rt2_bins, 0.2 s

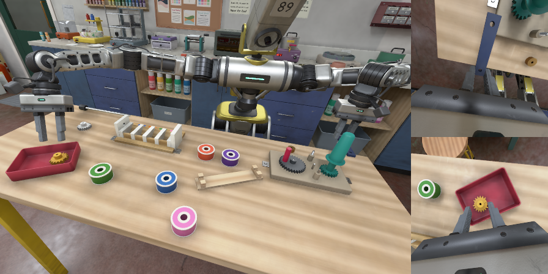R 490 -605 81, 43 10 -90, 23 -97 0, 38. L 299 301 77, 0 0 -100, -14 -99 0, 21. Base. Camera 890 -120 411, -83 -7 -56, -12 99 5

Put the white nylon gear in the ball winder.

0 116 126 137 128 128 128 167 128 128 128 128 128 128 254 128 128 128
